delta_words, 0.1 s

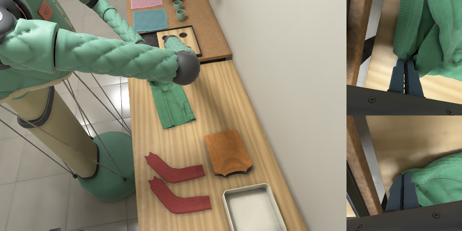R -69 1032 1022, -4 100 3, 27 4 -96, 2. L -208 1033 984, 3 100 5, 27 4 -96, 4. Base. Camera 1073, -5 83 56, 100 6 0

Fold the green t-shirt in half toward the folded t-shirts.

R right 4 up 21 near 12 tipaway 2 tipleft 1 close 2 L right 4 up 20 near 17 tipaway 2 tipleft 1 open 1 B500500500
